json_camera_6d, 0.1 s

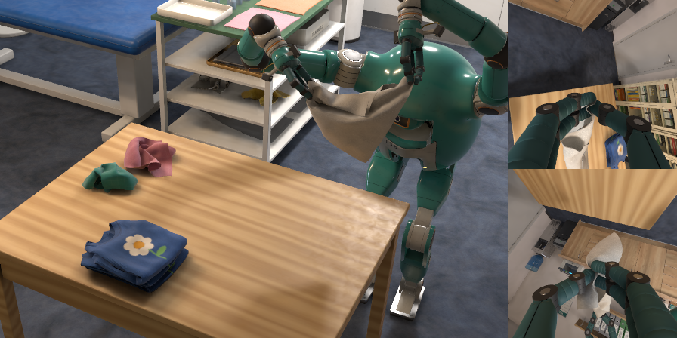R 145 -194 1872, 53 81 -23, 47 -6 88, 0, tips 0 -5 143, 12 6 145, -12 7 146. L 384 -219 1744, -3 98 -20, -51 -19 -84, 0, tips 0 3 142, 12 -4 144, -12 -7 145. Base. Camera 1978, 2 -84 -55
{"right": {"position": [0.145, -0.194, 1.872], "rotation": [-0.703, 0.578, 0.415, 0.472, -0.057, 0.880], "gripper": 0.000, "thumb": [0.000, -0.005, 0.143], "index": [0.012, 0.006, 0.145], "middle": [-0.012, 0.007, 0.146]}, "left": {"position": [0.384, -0.219, 1.744], "rotation": [0.860, -0.073, -0.505, -0.509, -0.188, -0.840], "gripper": 0.000, "thumb": [0.000, 0.003, 0.142], "index": [0.012, -0.004, 0.144], "middle": [-0.012, -0.007, 0.145]}, "base": [0.000, 0.000, 0.000]}

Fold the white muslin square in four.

{"right": {"position": [0.154, -0.171, 1.883], "rotation": [-0.643, 0.641, 0.420, 0.493, -0.074, 0.867], "gripper": 0.001, "thumb": [0.000, -0.012, 0.145], "index": [0.012, 0.011, 0.146], "middle": [-0.012, 0.011, 0.146]}, "left": {"position": [0.384, -0.219, 1.744], "rotation": [0.860, -0.073, -0.505, -0.509, -0.189, -0.840], "gripper": 0.000, "thumb": [0.000, -0.006, 0.137], "index": [0.012, 0.002, 0.141], "middle": [-0.012, 0.003, 0.141]}, "base": [0.000, 0.000, 0.000]}
